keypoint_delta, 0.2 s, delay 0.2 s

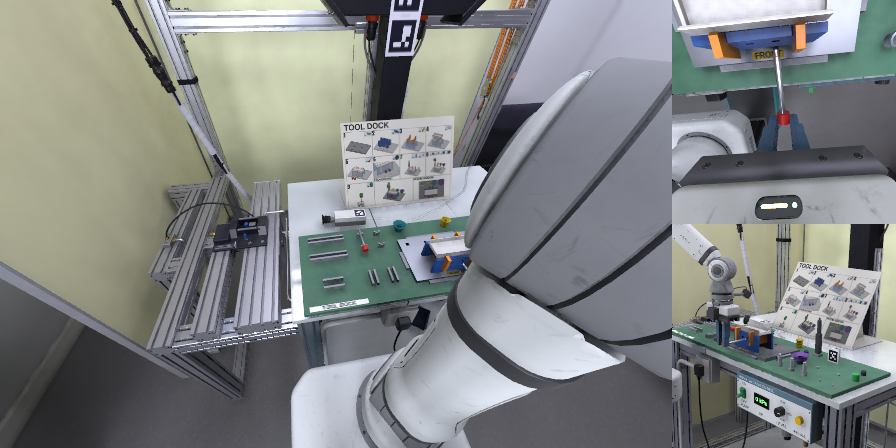R 352 494 277, 0 100 0, 99 0 16, 17. Camera 562, 0 69 72, 100 0 0

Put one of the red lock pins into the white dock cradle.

R499499506516501503483501497
